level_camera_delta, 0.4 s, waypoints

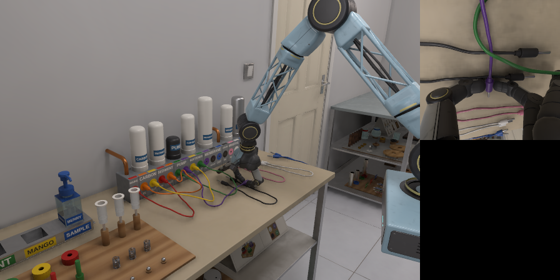R 150 608 1213, 3 96 27, -72 -17 68, 13, tips 0 -20 157, 30 125 157, 0 16 160, -30 125 156. Base. Camera 1415, 0 33 95, 100 0 0

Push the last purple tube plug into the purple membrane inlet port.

R499501500500500500487t500516491i500494505m500472482r500493506 B500500500
